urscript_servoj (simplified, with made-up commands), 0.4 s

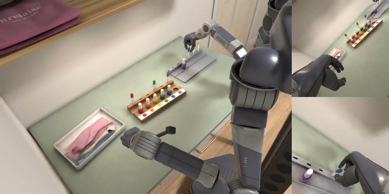R joints 51 25 -27 83 13 -63 -2, 535 -442 97, 9 -3 -100, 93 -36 9, 10, tips 16 29 124, 16 65 125, 7 44 74, -10 40 66, -21 39 59. L joints 106 40 -81 108 69 -76 -39, 394 348 158, 8 -4 -100, -86 50 -9, 21, tips 15 -28 124, 23 -65 125, 6 -65 125, -10 -40 66, -21 -39 59. Torso joints 615. Base. Camera 64 702 895, 43 -57 -70, -84 -53 -8
right: servoj([0.8899, 0.4339, -0.4690, 1.4514, 0.2317, -1.1015, -0.0401])
right: rq_move(228)
right: set_thumb([0.016, 0.029, 0.124])
right: set_index([0.016, 0.065, 0.125])
right: set_middle([0.007, 0.044, 0.074])
right: set_ring([-0.010, 0.040, 0.066])
right: set_little([-0.021, 0.039, 0.059])
left: servoj([1.8487, 0.6997, -1.4223, 1.8818, 1.1996, -1.3248, -0.6865])
left: rq_move(198)
left: set_thumb([0.015, -0.028, 0.124])
left: set_index([0.023, -0.065, 0.125])
left: set_middle([0.006, -0.065, 0.125])
left: set_ring([-0.010, -0.040, 0.066])
left: set_little([-0.021, -0.039, 0.059])
set_torso([0.615])
set_base([0.000, 0.000, 0.0000])

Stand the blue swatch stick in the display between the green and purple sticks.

right: rq_move(255)
right: set_thumb([0.015, 0.037, 0.124])
right: set_index([0.016, 0.058, 0.125])
right: set_middle([0.006, 0.043, 0.074])
right: set_little([-0.022, 0.039, 0.059])
left: set_index([0.024, -0.066, 0.125])
set_base([0.000, 0.000, 0.0003])
